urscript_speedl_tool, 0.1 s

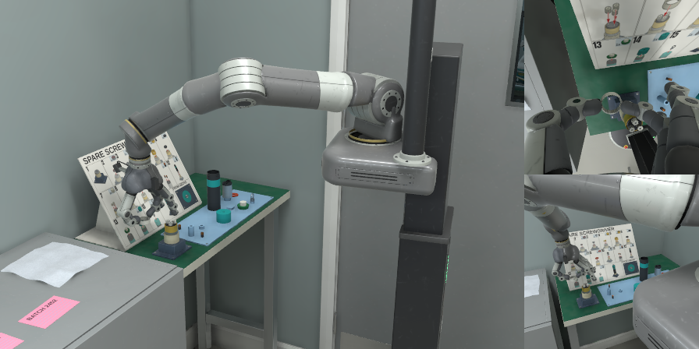R -339 797 1846, -2 99 15, 62 -10 78, 29, tips 0 -28 158, 30 97 176, 0 25 160, -30 94 176. Base. Camera 899, 0 34 94, 100 0 0

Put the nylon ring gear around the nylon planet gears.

speedl(in_tool([-0.101, 0.107, -0.040, -0.01, -0.01, 0.07]), a=5)
rq_move(231)
set_thumb([0.000, 0.000, 0.000])
set_index([0.000, 0.000, 0.000])
set_middle([0.000, 0.000, 0.000])
set_ring([0.000, 0.000, 0.000])
set_base([0.000, 0.000, 0.00])
